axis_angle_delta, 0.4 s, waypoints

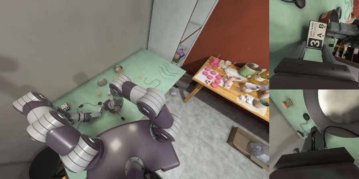R 393 169 78, 30 66 -68, -64 -39 -66, 13. L 345 232 50, 12 -74 -66, -30 -67 68, 54. Base. Camera 12 -16 843, 54 -15 -83, -26 -97 0

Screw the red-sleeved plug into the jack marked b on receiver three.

right position: 0.0 0.0 0.0; rotation: -0.31 -0.66 0.68 49.0
left position: 0.0 0.0 0.0; rotation: -0.62 -0.77 0.12 0.1; gripper: 4.5
base: 0.0 0.0 0.0
